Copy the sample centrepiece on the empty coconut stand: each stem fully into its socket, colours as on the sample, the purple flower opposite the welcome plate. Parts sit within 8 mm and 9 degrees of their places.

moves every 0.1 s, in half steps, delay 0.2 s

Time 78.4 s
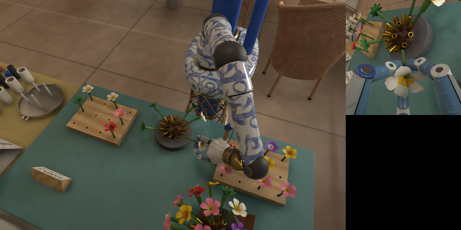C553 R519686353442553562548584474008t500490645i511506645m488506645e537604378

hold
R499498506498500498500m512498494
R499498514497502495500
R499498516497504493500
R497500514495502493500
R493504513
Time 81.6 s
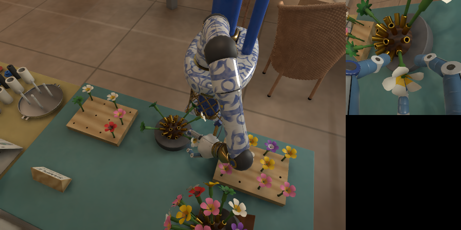C553 R514694361446558561552580470052t500464646i528516646m471517646e530601379

hold
R510490490t500498500i503501500m497501500
R521478477
R538462462i502501500m498501500
R553450455498500498500
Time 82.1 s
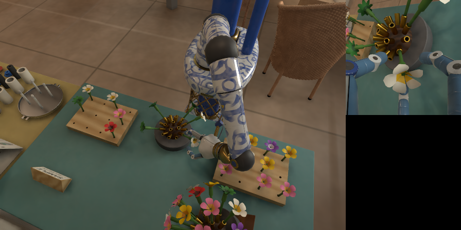C553 R516692359446558561552580470060t500462647i533519647m467519646e532601379

R569446460491500492500
R576448474485500485500
R582452485479500482500
R583458493477500479500
R582464499476500477500
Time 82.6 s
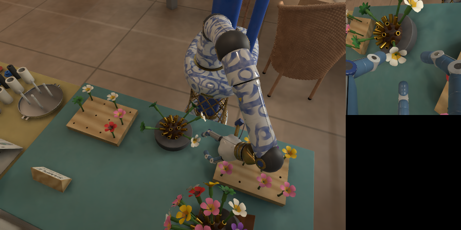C553 R534679350451569554559572462062t500461647i534519647m466519646e539594382

R581468503476502477500
R580470505476502477500e496450532
R578474505474500477500
R576480508474500477500
R577484511474500475500
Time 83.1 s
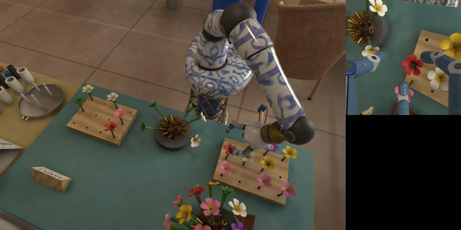C553 R556671350467587536571548448062t500461647i534519647m466520646e539580390

R577490511474500475500
R575496510474502475500
R575506512474502475500
R571518511476500475500
R563538510477500479500
